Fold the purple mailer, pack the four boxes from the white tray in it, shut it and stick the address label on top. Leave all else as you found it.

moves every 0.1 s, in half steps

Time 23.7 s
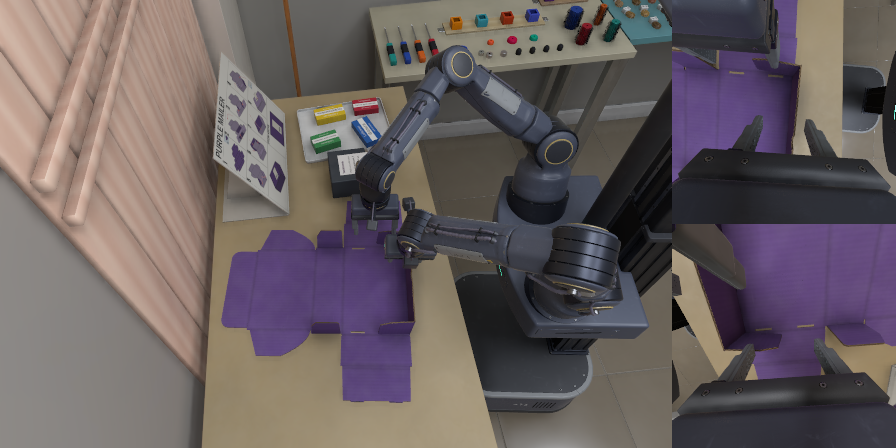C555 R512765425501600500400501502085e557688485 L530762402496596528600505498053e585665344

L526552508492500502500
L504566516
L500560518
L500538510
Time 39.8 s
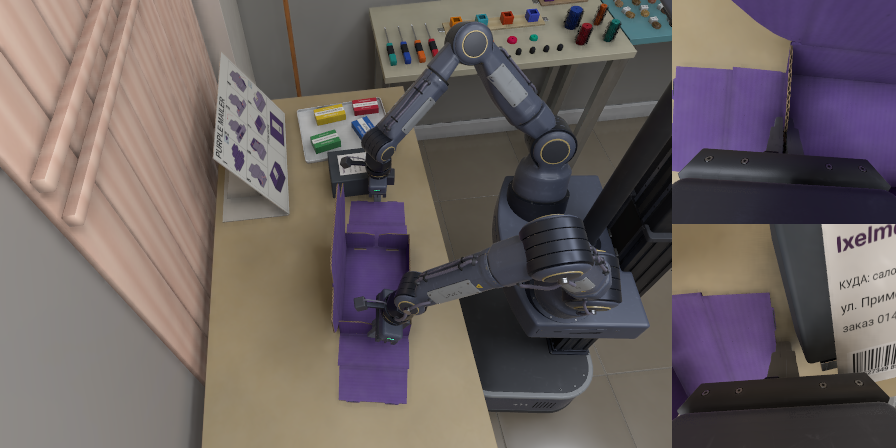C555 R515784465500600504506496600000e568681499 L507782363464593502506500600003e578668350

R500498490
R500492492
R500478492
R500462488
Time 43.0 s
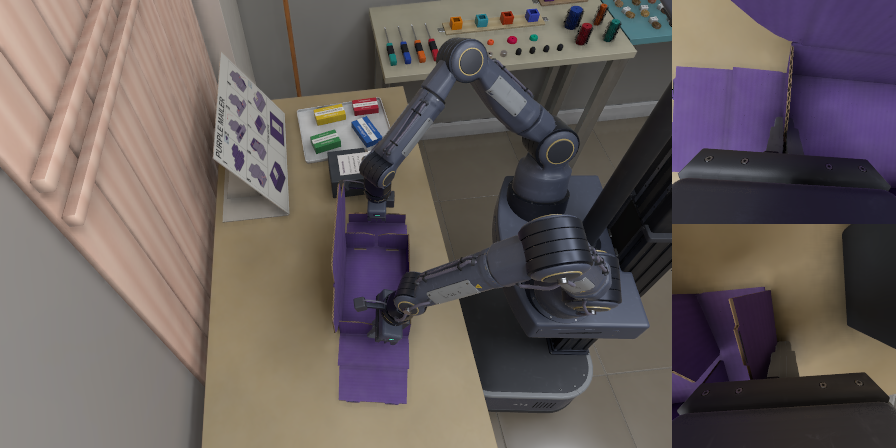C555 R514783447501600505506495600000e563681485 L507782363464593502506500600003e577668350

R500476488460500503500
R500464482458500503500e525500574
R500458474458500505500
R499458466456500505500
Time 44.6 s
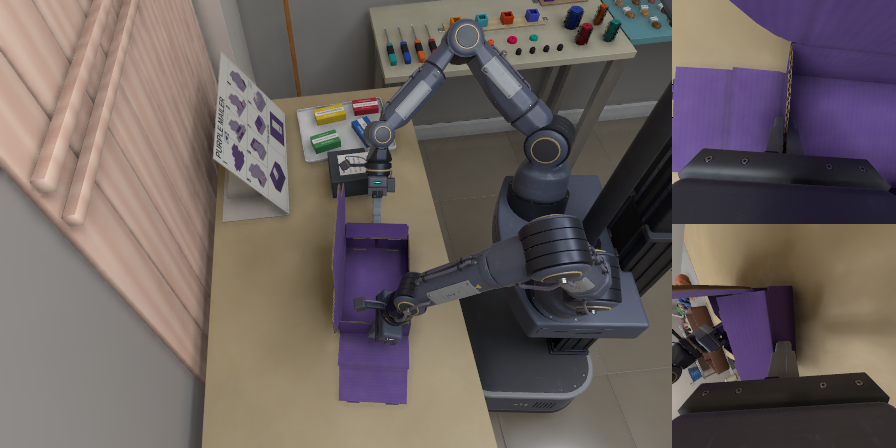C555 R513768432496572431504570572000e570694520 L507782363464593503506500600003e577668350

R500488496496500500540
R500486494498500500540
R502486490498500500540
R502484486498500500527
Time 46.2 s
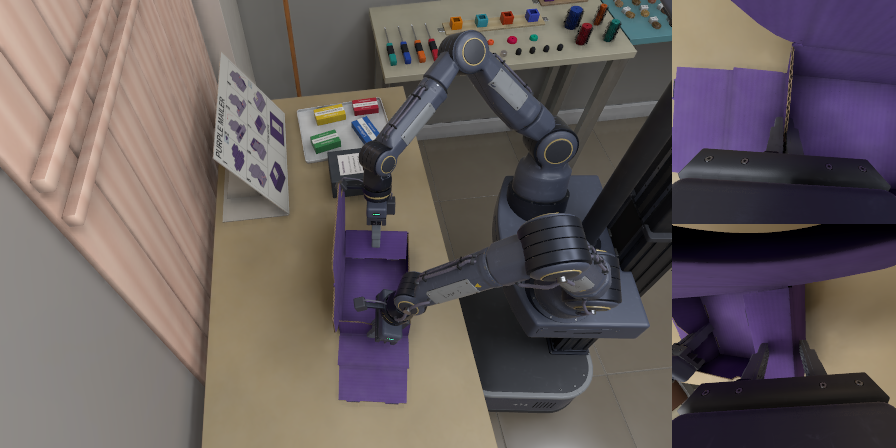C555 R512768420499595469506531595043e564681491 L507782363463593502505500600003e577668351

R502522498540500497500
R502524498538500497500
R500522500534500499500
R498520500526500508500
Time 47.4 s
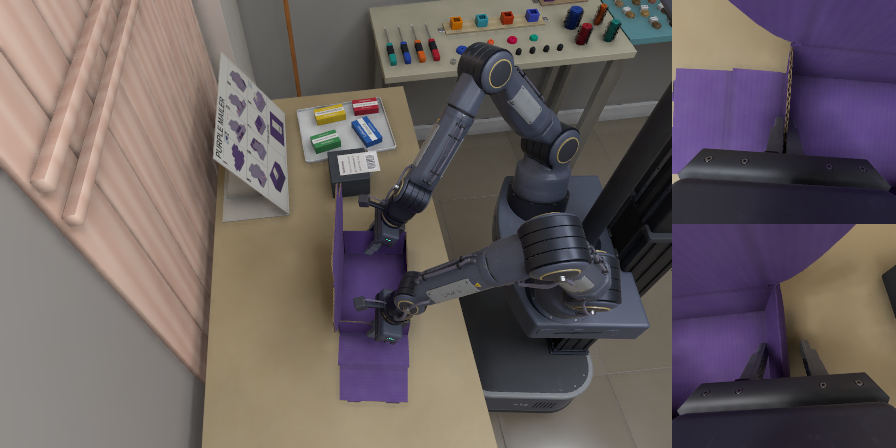C555 R507779425454589501505501600046e571672466 L507782363463593502505500600003e577668351

R499502554
R499500548
R499500534506504500507
hold
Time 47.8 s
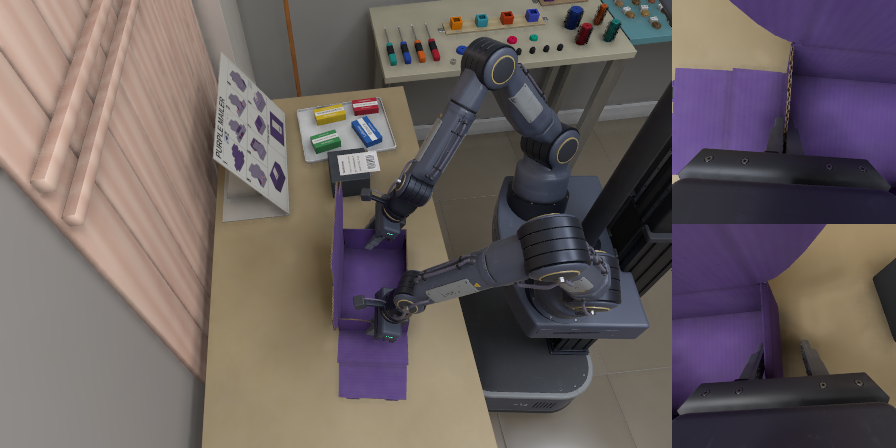C555 R507779428454589500504502600047e573670467 L506782365463593504505498600003e577668351

R498500524
hold
hold
hold
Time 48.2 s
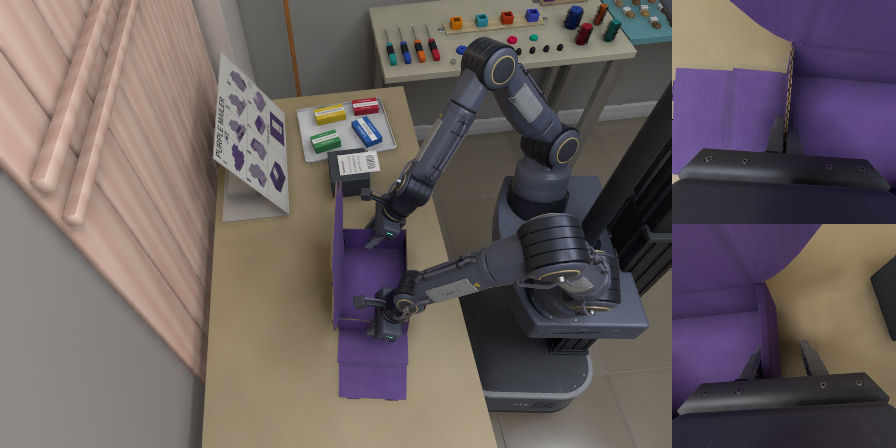C555 R507779429454589501505502600047e573670467 L506782365463593503505499600003e577668351

hold
hold
hold
hold
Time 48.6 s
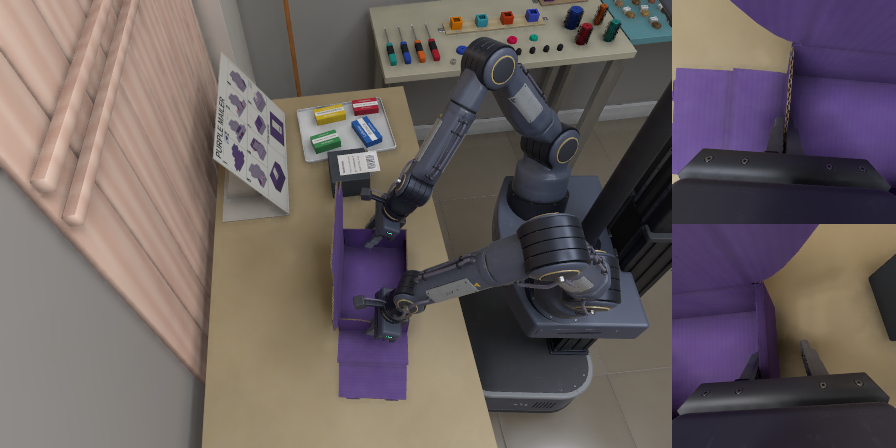C555 R507779430454589501505501600046e573670467 L506782365463593503505499600003e577668351

hold
hold
R498498518
R498498522
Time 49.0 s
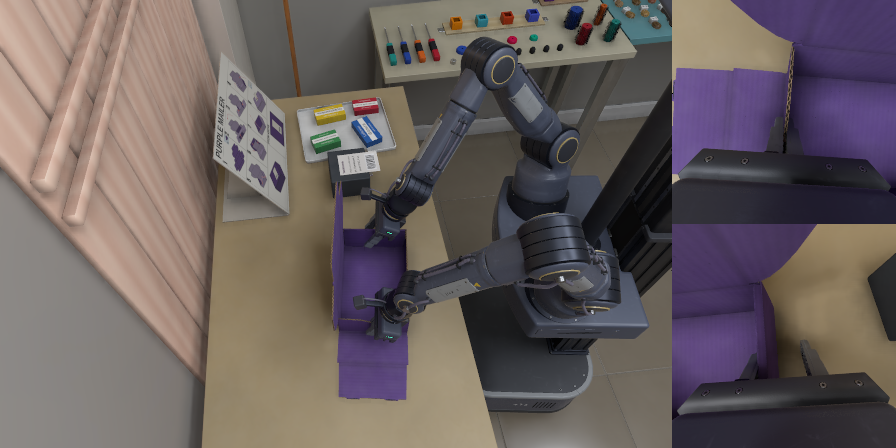C555 R507779430454589501505501600047e573670467 L506782365463593503505499600003e577668351

R498502520
R496506520
R496512518
R498516518
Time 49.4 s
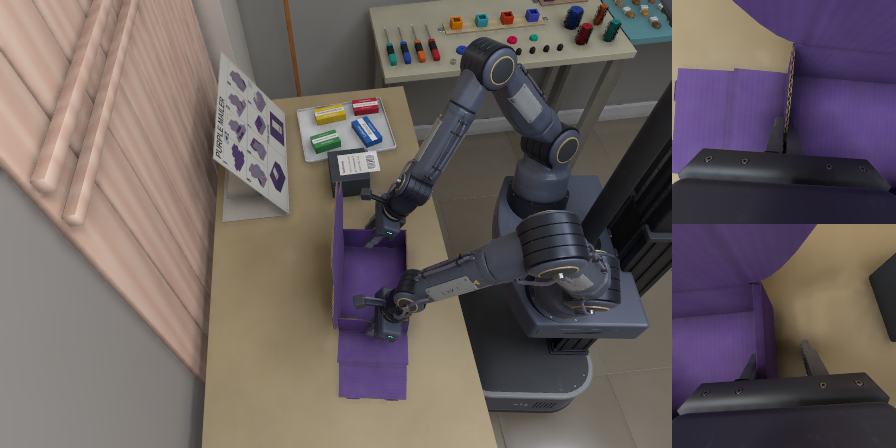C555 R507780430454589501505502600047e573671467 L506782365463593502505500600003e577668352

R498520518
R498526518
R498530518
R498534518
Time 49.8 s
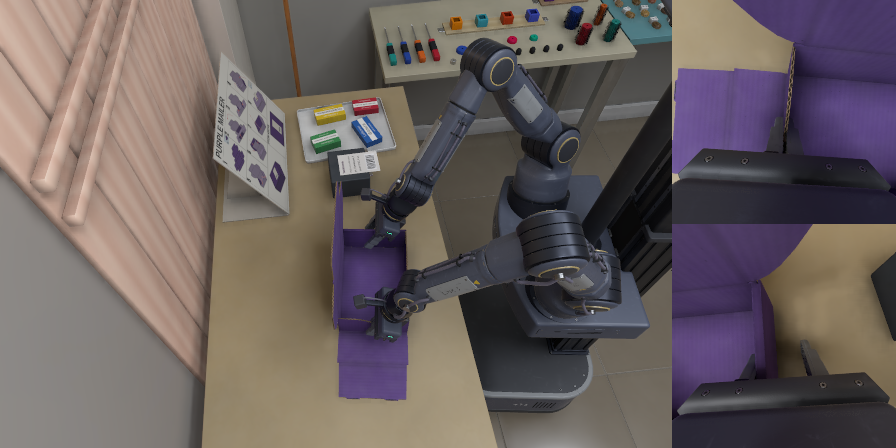C555 R507781430454589500505502600047e572671467 L506782364462593502505500600003e577668352

R498532516
R496526512
R496520504
R494514498
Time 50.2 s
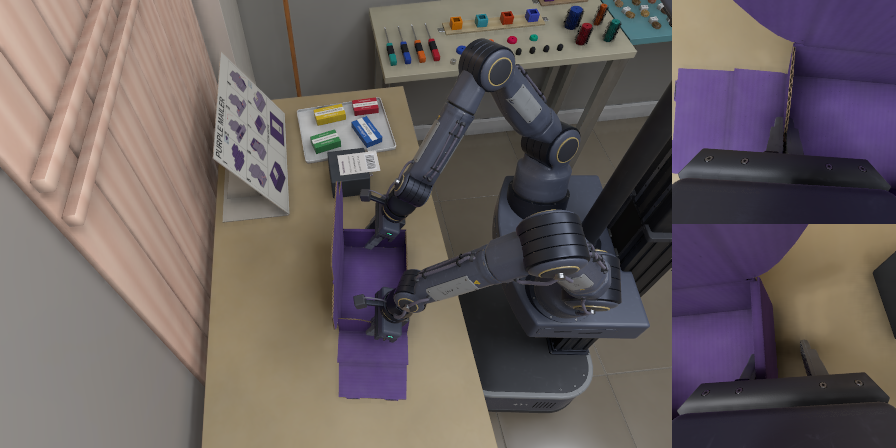C555 R507782430455589500505502600046e571672467 L506782364462593502505500600003e577668352

R494514496
hold
hold
R496514500 L500500498
hold
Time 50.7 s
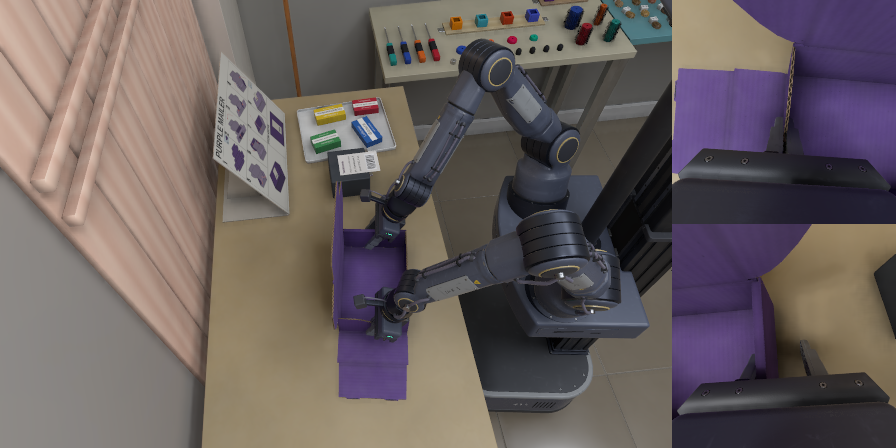C555 R507782430455589500504502600046e572672467 L506782364462593502505500600003e577668352

hold
hold
L502500500
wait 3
R496514492506504504490 L502500500500500500510
R496514484
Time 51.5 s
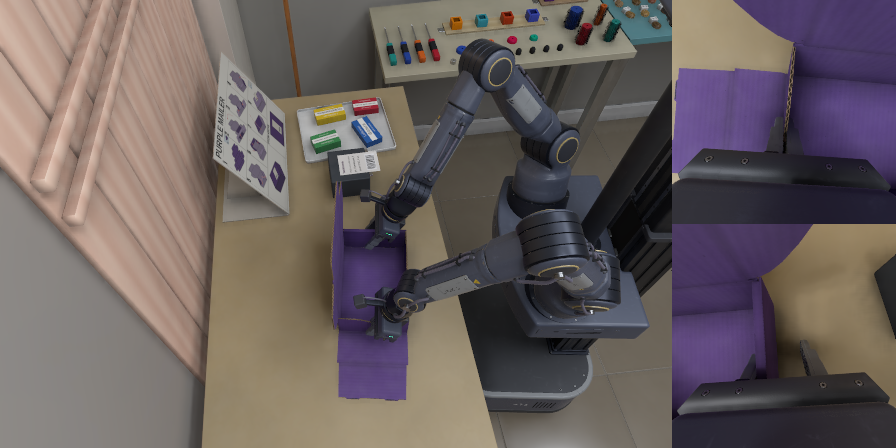C555 R507781430455589500504502600045e572671467 L506782364462593502505500600003e577668352

R496516478
R496516476 L502500500
R498516478 L506498496
R498516486506506504475 L510492490
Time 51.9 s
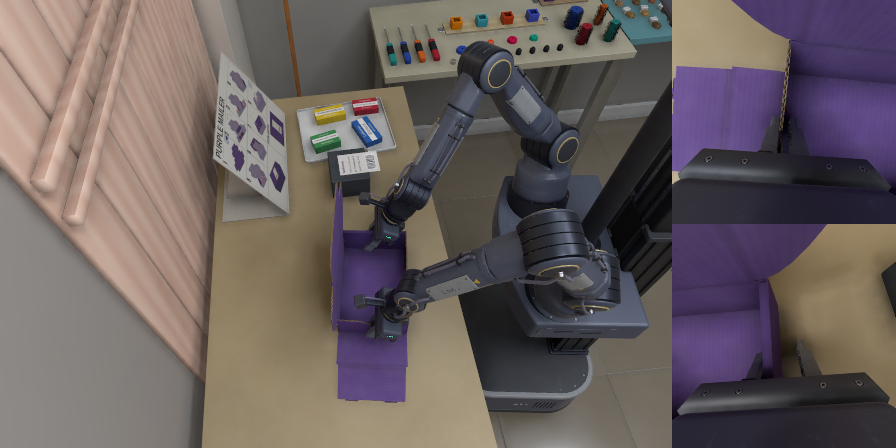C555 R507781427455589500504503600035e571672465 L507782364462593502505500600013e577668352

R498516494 L518468492
L528440496
L534416495500500498500
L534408483500500494500
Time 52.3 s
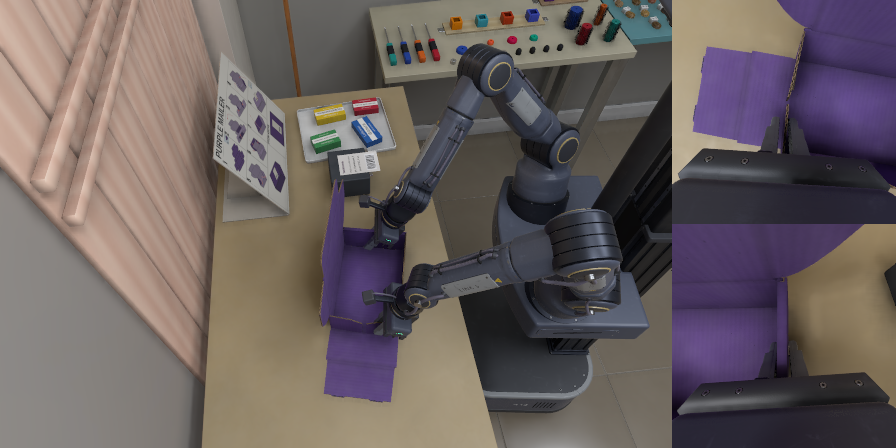C555 R507781425455589501505501600014e571672464 L512771362463593502505500600013e589662349

L513440448500500484500
L491476414500500474500
L478500394498500470500
L478510394498500472500
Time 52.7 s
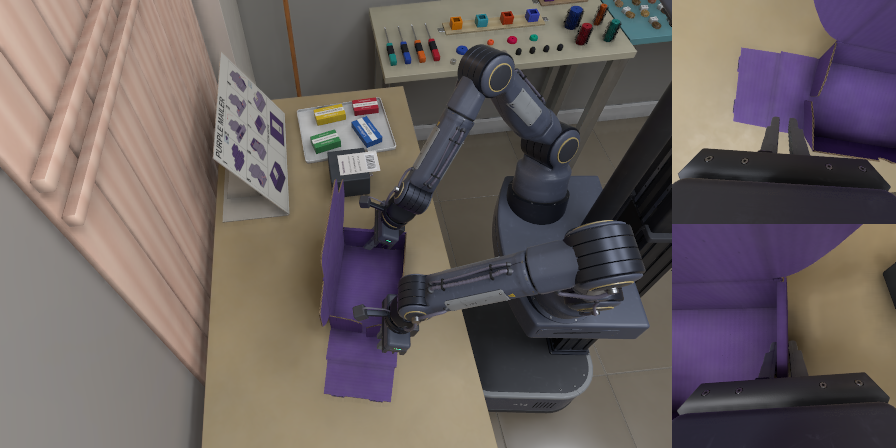C555 R507781426455589502506501600013e571672464 L512763347478597501505500600013e590664343

L480522394496498472500
L482534398494498476500
L485550408494500480500
L487560420494500484500
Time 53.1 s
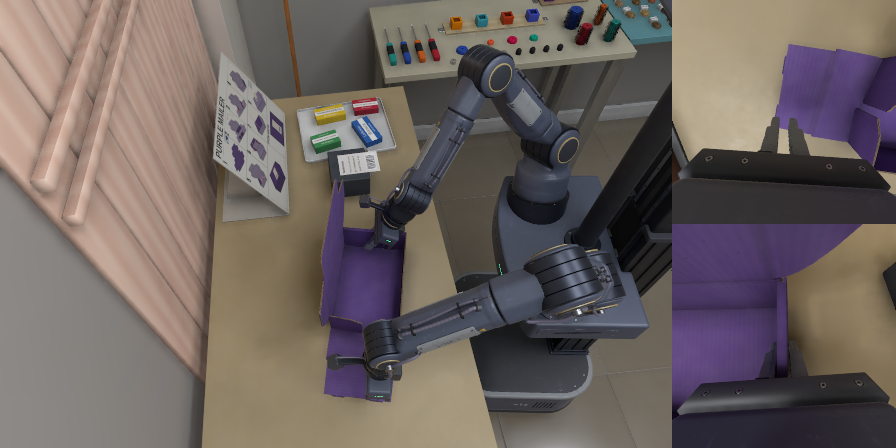C555 R507781426455589502506501600013e571672464 L507771325496600498504502600013e577673338

L493558456
L498550484498500498500
L500528500
hold
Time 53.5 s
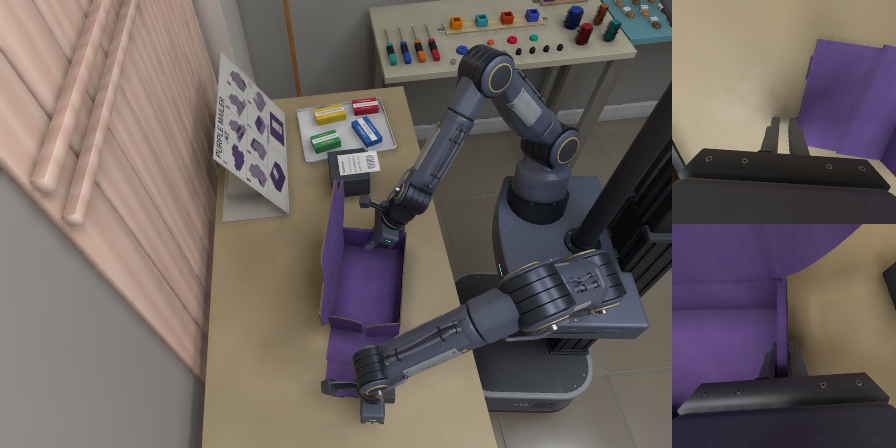C555 R507781426454589502506501600013e571672464 L506781319500600497505503600013e571680336

L502500502
hold
L496500504
L466508507500508500500
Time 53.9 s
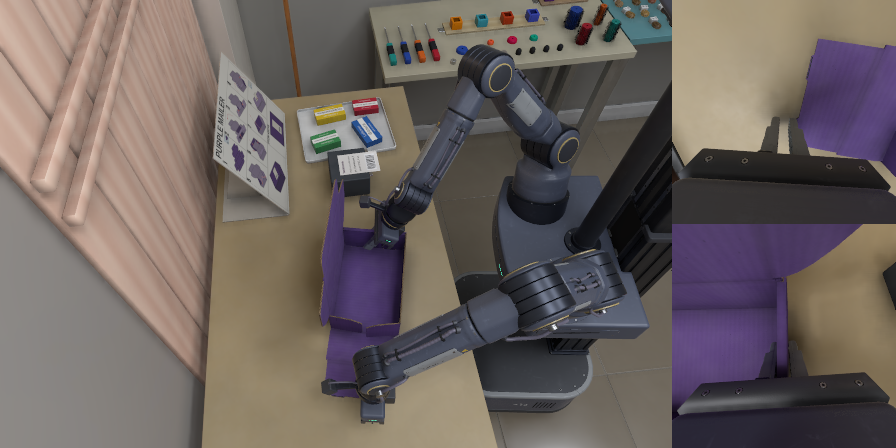C555 R507781426454589502506501600013e571672464 L506781319499600497504503600013e570680336

L440514511500516500500
L452514511500514500500
L484508510
L500502512
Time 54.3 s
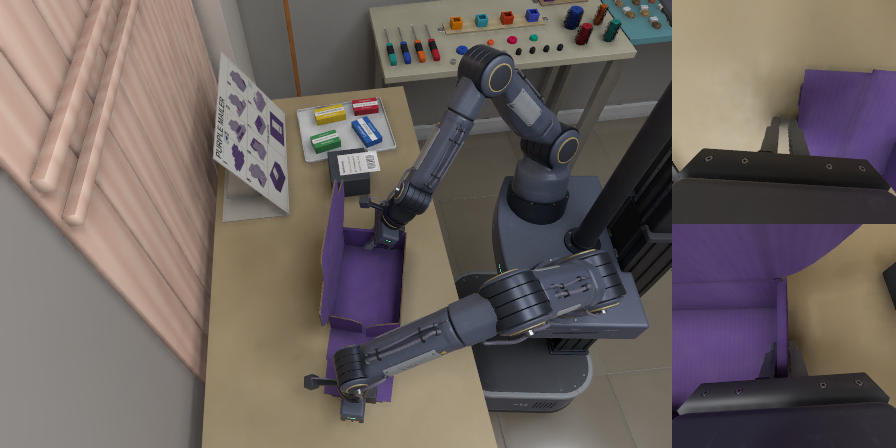C555 R507781425454589502506501600013e571672463 L497784321500600497513503599012e564686336

L502500516
L502498514
L502494510
L502478512
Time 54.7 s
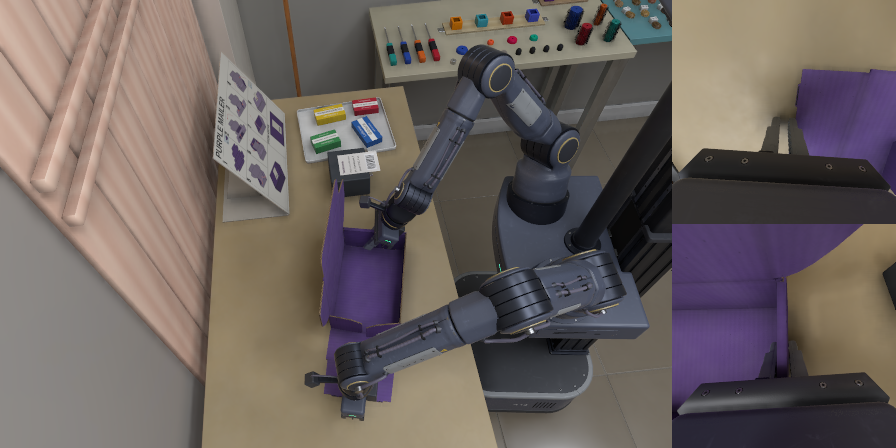C555 R507781425454589502506501600013e571672464 L498784321499600496513504599011e564685337

L504462516
L504452522
L504450528
L507450540506500498500
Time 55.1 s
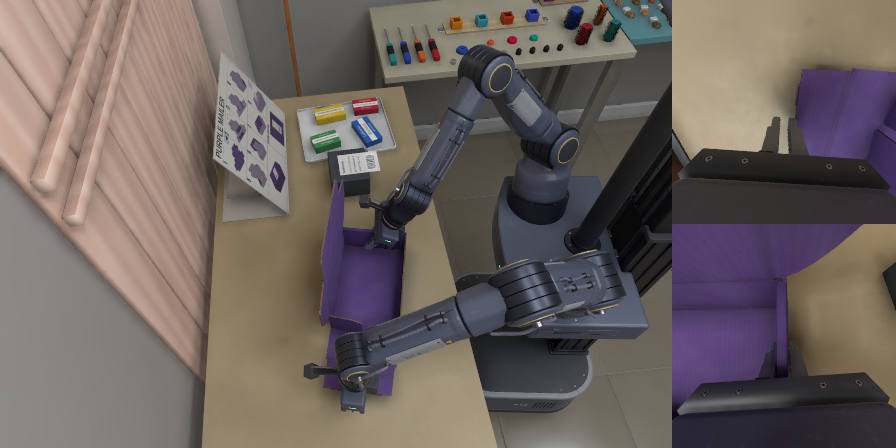C555 R507781425454589502506501600013e571672464 L498775324499600495513505599011e567681339

L507456550510500498500
L509464560516500498500
L509472570522500498500
L511490580528500498500
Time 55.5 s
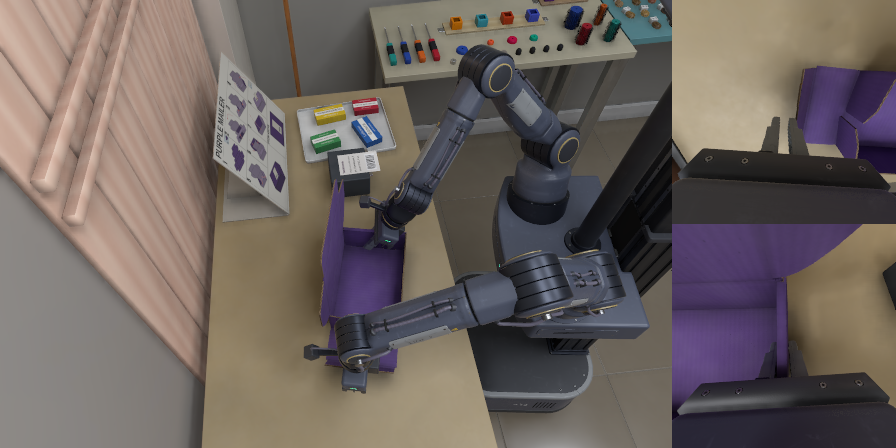C555 R507781425454589502506501600013e571672464 L499766334501600505513495599012e570677340

L511508584532500495500
L509530570528500496500
L507542552522500498500
R500516504502500504500 L507542540
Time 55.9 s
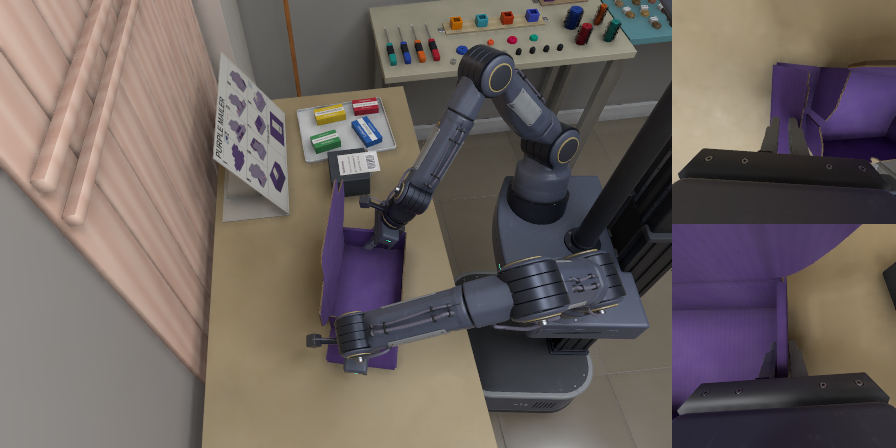C555 R507781426455589502506501600013e571672464 L501771348503597524512476596013e569680338

L509542536500500500500
L506540530490500502500
L504536520484500502500
L502522510
